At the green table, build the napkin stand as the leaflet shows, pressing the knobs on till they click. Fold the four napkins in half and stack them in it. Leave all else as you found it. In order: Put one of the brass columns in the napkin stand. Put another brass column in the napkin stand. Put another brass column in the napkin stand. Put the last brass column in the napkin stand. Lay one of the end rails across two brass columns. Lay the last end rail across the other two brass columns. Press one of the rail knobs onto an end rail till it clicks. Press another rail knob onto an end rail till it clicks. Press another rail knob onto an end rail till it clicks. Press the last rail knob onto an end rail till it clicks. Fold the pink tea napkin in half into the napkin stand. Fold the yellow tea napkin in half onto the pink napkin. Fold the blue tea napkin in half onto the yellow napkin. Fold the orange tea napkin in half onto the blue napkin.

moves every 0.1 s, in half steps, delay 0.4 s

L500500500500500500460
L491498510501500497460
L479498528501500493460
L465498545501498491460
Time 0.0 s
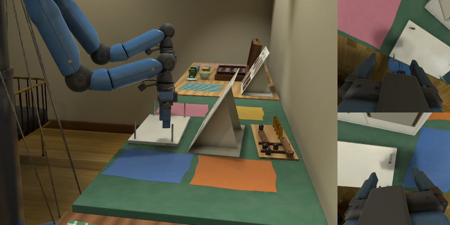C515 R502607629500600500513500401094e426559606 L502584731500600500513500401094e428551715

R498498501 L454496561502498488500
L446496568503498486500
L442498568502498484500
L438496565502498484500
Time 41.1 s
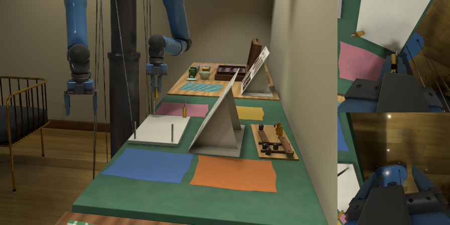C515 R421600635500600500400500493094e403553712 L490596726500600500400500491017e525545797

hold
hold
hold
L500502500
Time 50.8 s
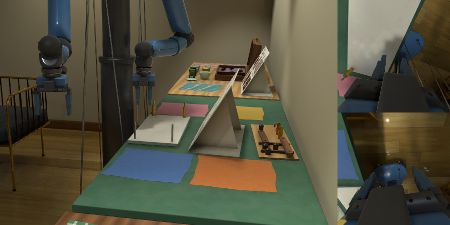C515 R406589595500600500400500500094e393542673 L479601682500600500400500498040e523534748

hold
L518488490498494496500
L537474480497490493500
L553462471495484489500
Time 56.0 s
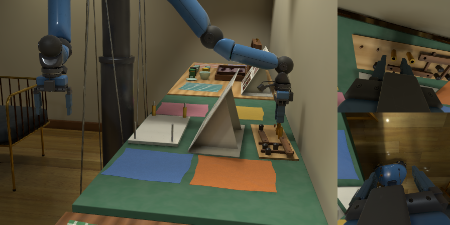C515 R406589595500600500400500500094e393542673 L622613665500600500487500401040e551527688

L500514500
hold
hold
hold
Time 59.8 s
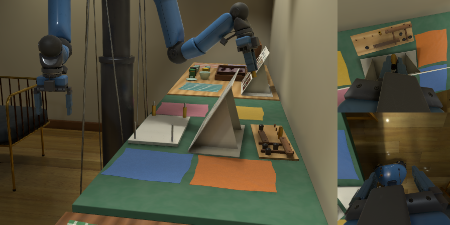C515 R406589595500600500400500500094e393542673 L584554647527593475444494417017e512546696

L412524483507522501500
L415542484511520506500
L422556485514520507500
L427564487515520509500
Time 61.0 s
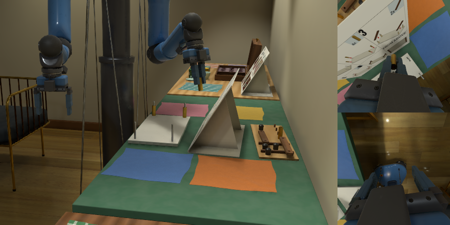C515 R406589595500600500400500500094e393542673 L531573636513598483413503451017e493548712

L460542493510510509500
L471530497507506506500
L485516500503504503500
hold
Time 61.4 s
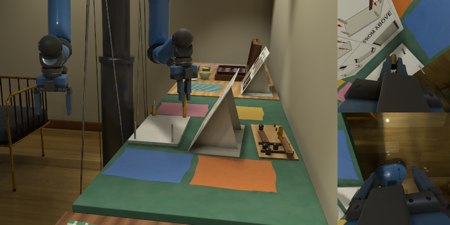C515 R406589595500600500400500500094e393542673 L518588635504600495408501462017e494549711

hold
hold
hold
L497502497
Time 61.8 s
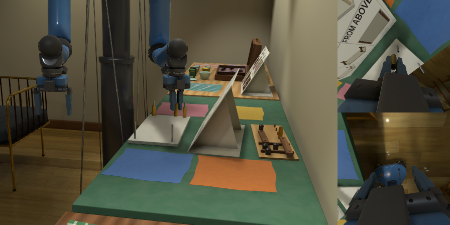C515 R406589595500600500400500500094e393542673 L513594634500600500406500466017e494549711

L493506494
L490510491
L489514489
L490516491
L493518494
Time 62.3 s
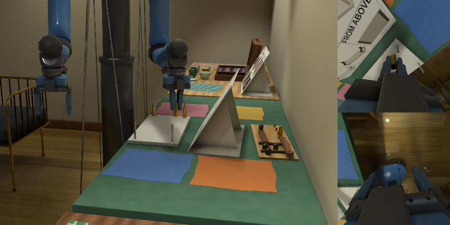C515 R406589595500600500400500500094e393542673 L512594633500600500406500466017e495549710

L497514497500498500500
L497510499
L498504501500500500500
hold
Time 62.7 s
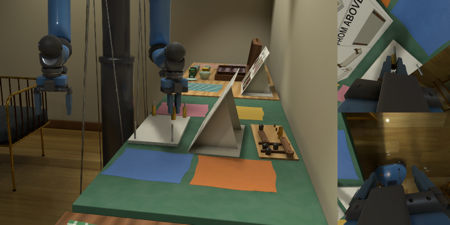C515 R406589595500600500400500500094e393542673 L510598631500600500406500466017e495549709

hold
hold
hold
L500500500
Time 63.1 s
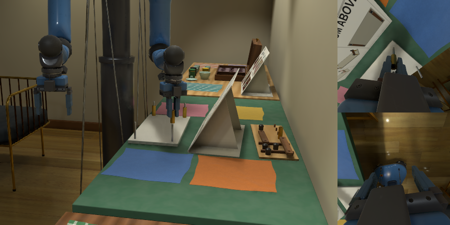C515 R406589595500600500400500500094e393542673 L510600631500600500406500466017e495549710

L500504500
L500508500
L500510500
L500510500502502499500
L500510500
L500510500500500500500
L500510500
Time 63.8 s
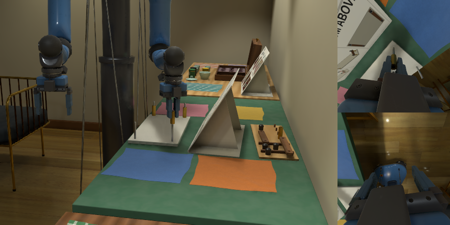C515 R406589595500600500400500500094e393542673 L510601631500600500406500466017e495549710

L500510500
L500510500
L500510500
L500510500
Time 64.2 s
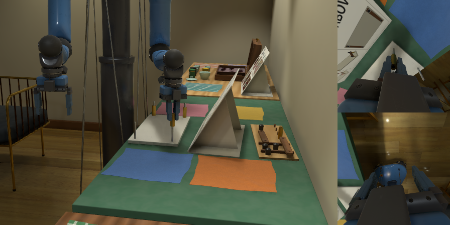C515 R406589595500600500400500500094e393542673 L510604631500600501406500466017e495549709

L500510500
L500510500
L500510500
L500510500
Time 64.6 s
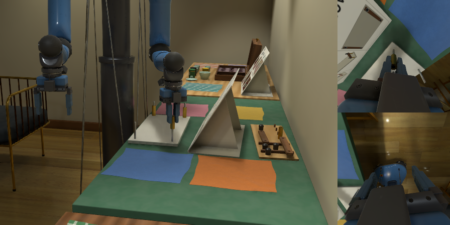C515 R406589595500600500400500500094e393542673 L510606631500600501406500466017e495549709

L500510500
L500510500
L500510500
L500510500
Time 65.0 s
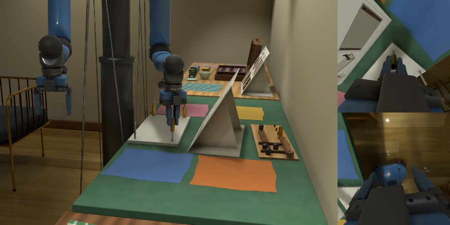C515 R406589595500600500400500500094e393542673 L510609631500600501406500466017e495549709

L500510500
L500510500
L500510500
L500510500
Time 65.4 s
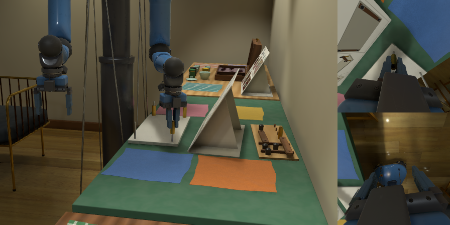C515 R406589595500600500400500500094e393542673 L510611631500600501406500466017e495549709

L500510500
L500510500
L500510500
L500510500
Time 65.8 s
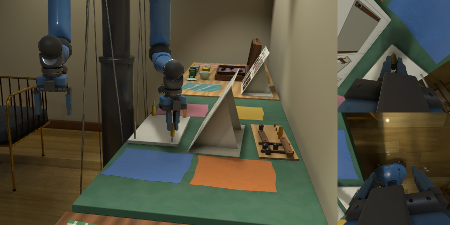C515 R406589595500600500400500500094e393542673 L510614631500600501406500466017e495549709

L500508500
L500508500
L500510500
L500512500
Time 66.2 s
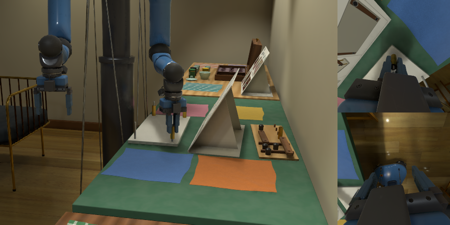C515 R406589595500600500400500500094e393542673 L510616631500600501406500466017e495549709

L500510500
L500500500
hold
hold
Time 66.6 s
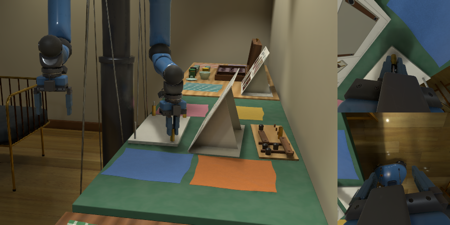C515 R406589595500600500400500500094e393542673 L510618631500600501406500466017e495549709

hold
hold
hold
L500500500500500500523
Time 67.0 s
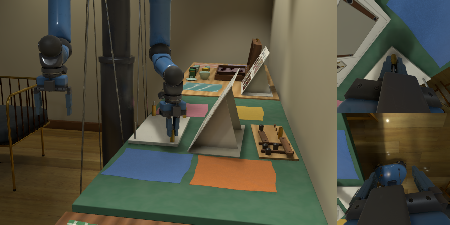C515 R406589595500600500400500500094e393542673 L510619631500600501406500466017e495549709

hold
hold
hold
hold
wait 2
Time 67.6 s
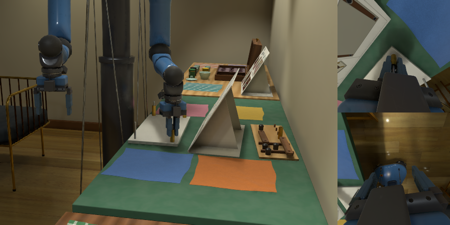C515 R406589595500600500400500500094e393542673 L510619631500600501406500466018e495549709

L500494500
L500486500
L501464502
L501442502
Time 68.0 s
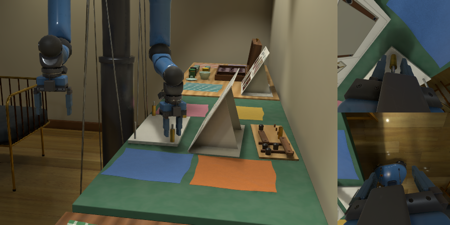C515 R406589595500600500400500500094e393542673 L510619631500600501406500466040e495549709

L501428502
L503424503
L503446503
hold
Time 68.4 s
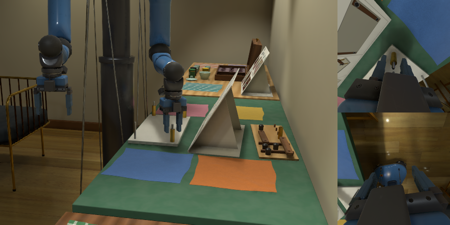C515 R406589595500600500400500500094e393542673 L510611631500600500406500466040e495549709

hold
hold
hold
R500502500
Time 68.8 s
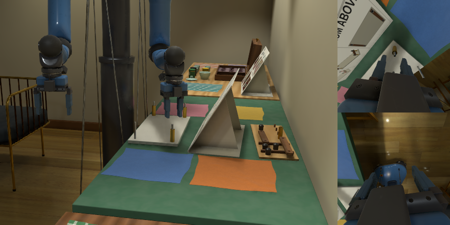C515 R406589595500600500400500500094e393542673 L510600632500600500406500466040e495549710

R500510500e500512500 L500510500e500512500
R500522500e500524500 L500522500e500524500
R500524500e500526500 L500524500e500526500
R500514500e500516500 L500514500e500516500
hold
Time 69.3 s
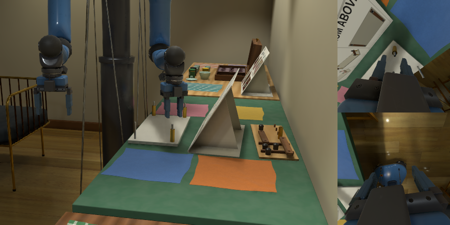C515 R406590595500600500400500500094e393543673 L510600632500600501406500466040e495549709

hold
hold
hold
L502498499
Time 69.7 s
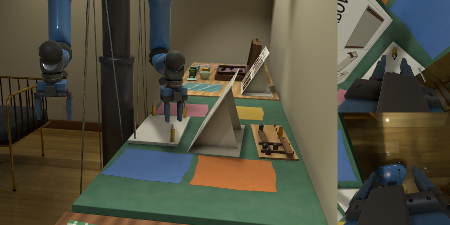C515 R406594595500600500400500500094e393547673 L510605632500600501406500466040e495553709

L513482501497496497500
L529464503491492495500
L543444504488486492500
L554430505485484489500
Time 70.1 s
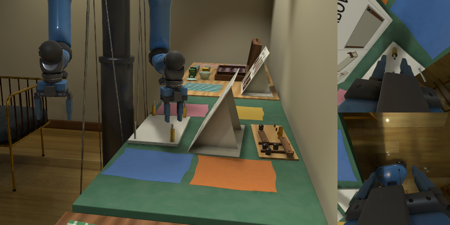C515 R406594595500600500400500500094e393547673 L510604632500600501406500466040e495553709

L559424506484482487500
L561424505486482487500
L561426505486482488500
L562426504485482489500
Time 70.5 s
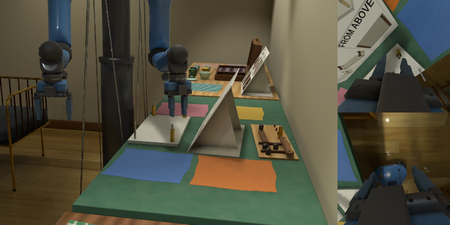C515 R406594595500600500400500500094e393547673 L518595632505600494409502459040e494553712

L563426506485482489500
L566428507485482489500
L568430506486482488500
L570432505487480490500
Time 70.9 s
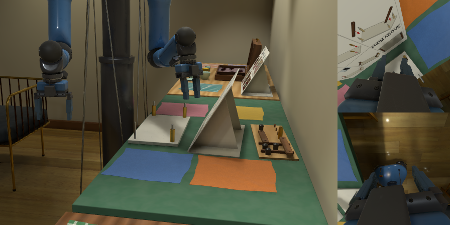C515 R406594595500600500400500500094e393547673 L531578633515597483416504446040e494553710

L574438506488480492500
L579448508488480492500
L584462508490480496500
L590478508492478501500
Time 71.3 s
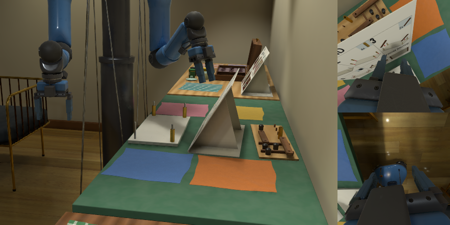C515 R406594595500600500400500500094e393547673 L546562635526593475424503435040e497553704

L592496511496478506500
L590514512502478510500
L583532513505480513500
L577544513506482515500
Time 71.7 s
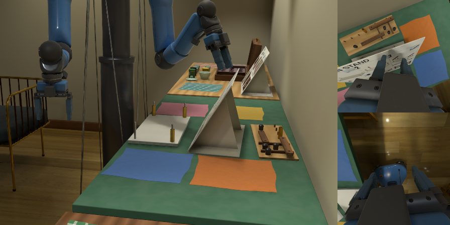C515 R406594595500600500400500500094e393547673 L564552636533590471436499423040e506552696

L571554514507482517500
L566562513510482518500
L563566515510482518500
L559568516510484518500
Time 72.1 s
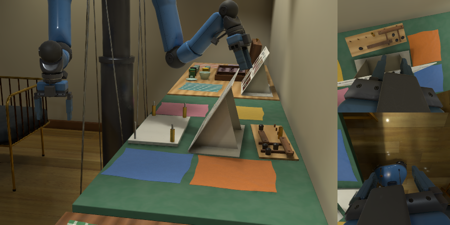C515 R406594595500600500400500500094e393547673 L584556639529593478449496414040e517549690

L556572515510484518500
L554574514509484516500
L550576516508486514500
L546578517508486514500
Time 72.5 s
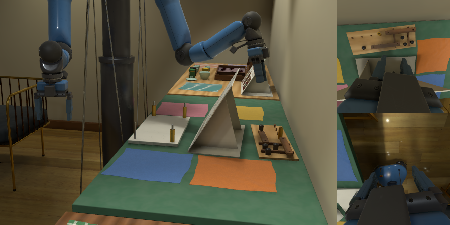C515 R406594595500600500400500500094e393547673 L599570642518598488462495408040e528545687

L542580517507484512500
L538580519504486509500
L531578517502488504500
L522570517503488501500
